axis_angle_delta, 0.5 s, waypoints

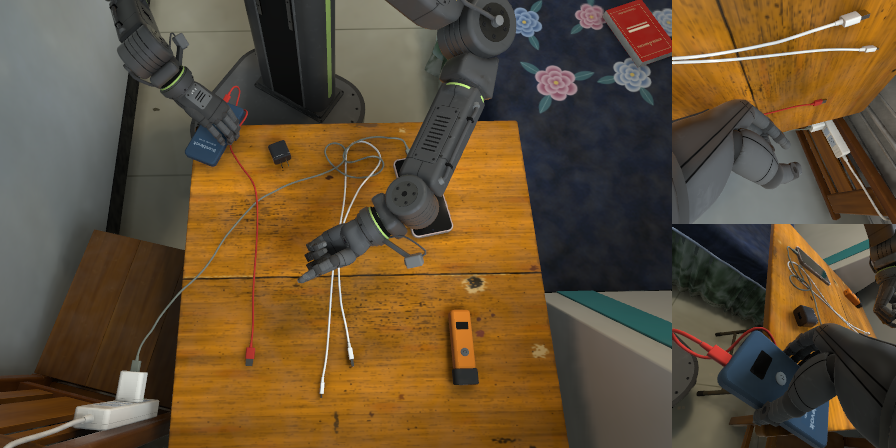R 270 99 668, 5 1 -100, -12 99 0, 63, tips 14 0 105, 16 76 106, 2 76 105, -11 76 102, -23 70 92. L 453 440 778, 91 -37 21, -9 30 95, 10, tips 12 -24 104, 13 -55 105, 6 -37 62, -8 -34 55, -18 -33 50. Base. Camera 585 580 1551, -28 -18 -94, -54 84 0

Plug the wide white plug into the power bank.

right position: 0.0 0.0 -0.1; rotation: -0.71 0.13 0.70 0.1; gripper: 4.8; thumb: 0.1 4.6 -0.7; index: 0.0 -2.7 -0.3; middle: 0.1 -1.6 -0.2; ring: 0.0 -0.6 0.0; little: 0.0 0.0 0.0
left position: 0.0 0.0 0.0; gripper: 3.4; thumb: 0.0 1.8 0.2; index: 0.2 -1.9 0.2; middle: -0.2 -0.8 2.5; ring: 0.0 0.0 -0.1; little: 0.0 0.0 0.0
